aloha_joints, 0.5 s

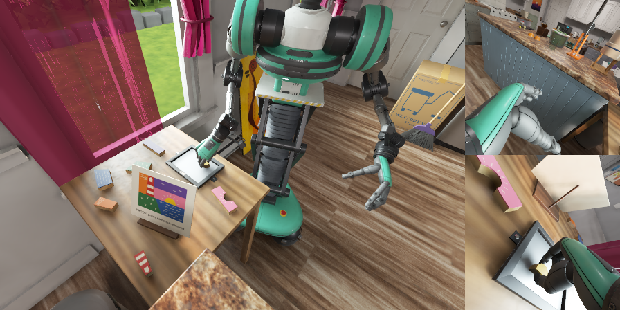R joints -29 13 -7 121 -29 -70 38, 293 -296 822, -12 -28 -95, 91 -41 0, 7, tips 15 31 124, 15 61 125, 7 45 63, -10 43 56, -22 42 51. L joints -37 26 18 126 56 -33 40, 383 270 967, 41 -71 -57, -86 -51 2, 96, tips 15 12 123, 21 -106 124, 4 -106 125, -13 -107 122, -28 -104 102. Torso joints 383. Base. Camera 903 -26 1532, -69 -17 -70, -26 96 3
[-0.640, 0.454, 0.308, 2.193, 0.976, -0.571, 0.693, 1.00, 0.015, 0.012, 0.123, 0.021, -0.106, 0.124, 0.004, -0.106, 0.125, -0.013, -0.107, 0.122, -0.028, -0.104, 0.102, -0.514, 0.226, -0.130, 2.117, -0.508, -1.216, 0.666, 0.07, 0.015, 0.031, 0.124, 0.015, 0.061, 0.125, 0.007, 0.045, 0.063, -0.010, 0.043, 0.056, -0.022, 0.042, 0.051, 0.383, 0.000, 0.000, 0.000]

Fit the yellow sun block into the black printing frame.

[-0.640, 0.454, 0.308, 2.193, 0.976, -0.572, 0.694, 1.00, 0.015, 0.012, 0.123, 0.021, -0.106, 0.124, 0.004, -0.106, 0.125, -0.013, -0.107, 0.122, -0.028, -0.104, 0.102, -0.513, 0.226, -0.130, 2.117, -0.508, -1.216, 0.666, 0.09, 0.015, 0.030, 0.124, 0.015, 0.062, 0.125, 0.007, 0.045, 0.063, -0.011, 0.044, 0.055, -0.022, 0.041, 0.051, 0.383, 0.000, 0.000, 0.000]
